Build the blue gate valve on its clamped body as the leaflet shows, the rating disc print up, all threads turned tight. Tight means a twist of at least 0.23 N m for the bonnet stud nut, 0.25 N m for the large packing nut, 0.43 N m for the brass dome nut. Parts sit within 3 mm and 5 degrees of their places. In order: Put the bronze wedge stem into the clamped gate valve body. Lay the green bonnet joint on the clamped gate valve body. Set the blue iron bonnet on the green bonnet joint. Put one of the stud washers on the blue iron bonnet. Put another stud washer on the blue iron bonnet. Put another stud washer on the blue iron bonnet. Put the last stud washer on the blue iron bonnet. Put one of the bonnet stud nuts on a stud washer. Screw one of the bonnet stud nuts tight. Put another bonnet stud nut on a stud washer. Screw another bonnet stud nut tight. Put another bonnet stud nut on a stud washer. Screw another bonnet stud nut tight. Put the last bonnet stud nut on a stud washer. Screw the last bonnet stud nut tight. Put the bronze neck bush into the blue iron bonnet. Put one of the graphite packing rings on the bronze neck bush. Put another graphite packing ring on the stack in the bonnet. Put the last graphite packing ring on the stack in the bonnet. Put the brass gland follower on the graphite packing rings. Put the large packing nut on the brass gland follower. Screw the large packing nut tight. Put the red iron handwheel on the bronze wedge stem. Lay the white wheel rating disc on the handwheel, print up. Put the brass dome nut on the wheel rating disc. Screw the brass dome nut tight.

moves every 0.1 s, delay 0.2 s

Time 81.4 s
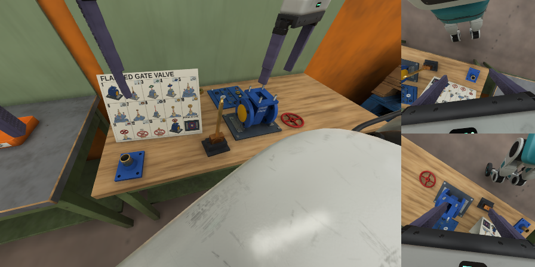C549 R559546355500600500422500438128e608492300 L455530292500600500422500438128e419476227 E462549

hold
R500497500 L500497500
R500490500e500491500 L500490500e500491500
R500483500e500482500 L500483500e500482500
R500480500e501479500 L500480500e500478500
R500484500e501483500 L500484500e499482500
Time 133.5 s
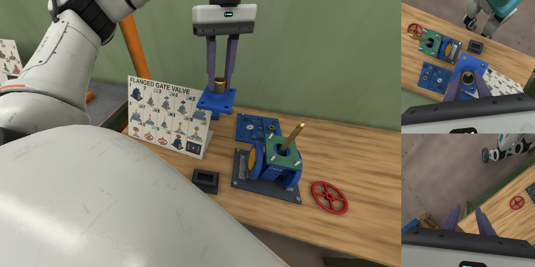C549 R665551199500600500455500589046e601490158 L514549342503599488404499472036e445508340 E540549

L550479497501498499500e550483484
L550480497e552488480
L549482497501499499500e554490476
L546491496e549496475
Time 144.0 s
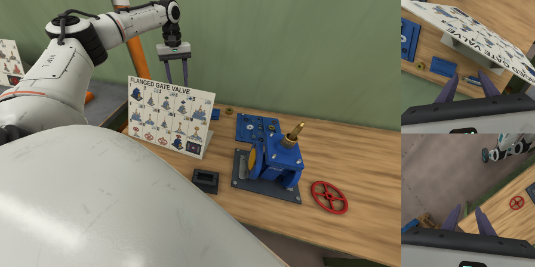C549 R665551199500600500455500589046e601490158 L473582401501600498405500469060e430522341 E540549

L467518513
L476511509
L488505505
hold
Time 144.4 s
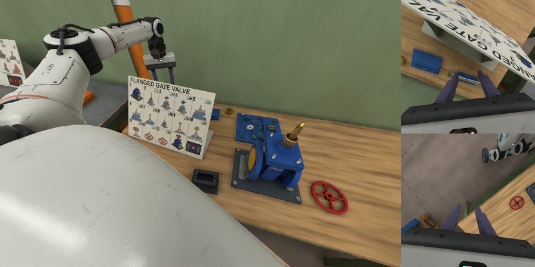C549 R665551199500600500455500589046e602490158 L455593408500600499405500469060e426527340 E540549

L500500500501500500500
hold
L500500500
hold
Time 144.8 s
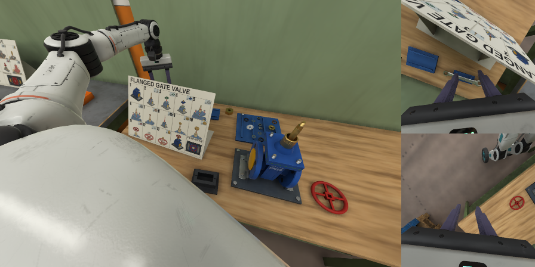C549 R665551199500600500455500589046e601490158 L450595410500600500405500469060e425527339 E540549

hold
hold
L501500500
hold
hold
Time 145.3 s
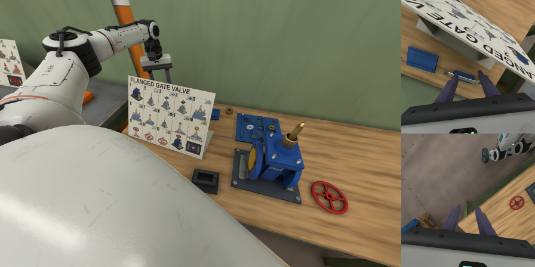C549 R665551199500600500455500589046e601490158 L450595410500600500405500469060e425527339 E540549

hold
B500500497
B500500488
L500500500 B500500476
R500500499 L501500500 B500500463
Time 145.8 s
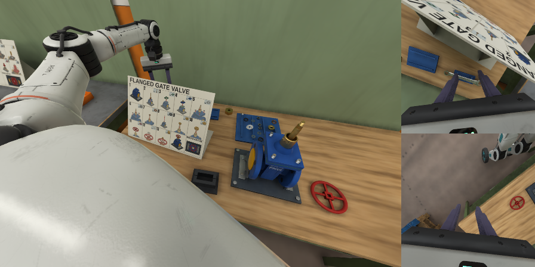C549 R665551199500600500455500589046e602490159 L451595410500600500405500469060e424527339 E540549

R500500498 L502500500 B500500452
B500500443
L501500500 B500500435
R500500499 L501500500 B500500429
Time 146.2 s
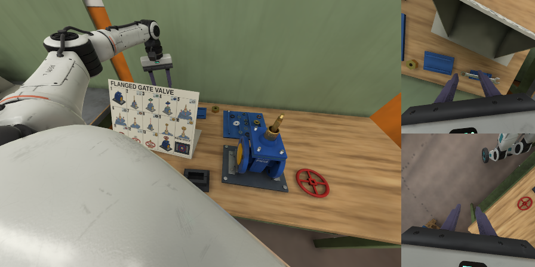C549 R665551199500600500455500589046e603490161 L451596410500600500405500469060e423527338 E540549

B500500425
B500500424
B500500425
B500500428
